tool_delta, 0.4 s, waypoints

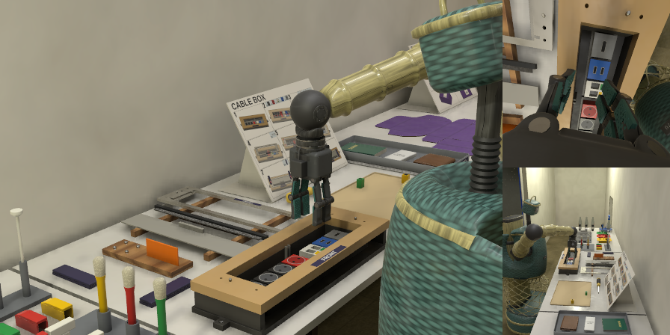R 120 583 1505, 1 100 0, 70 -1 -71, 49. Base. Camera 698, -1 30 95, 100 2 0

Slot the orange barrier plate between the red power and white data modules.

R434441500500500544492 B500500500
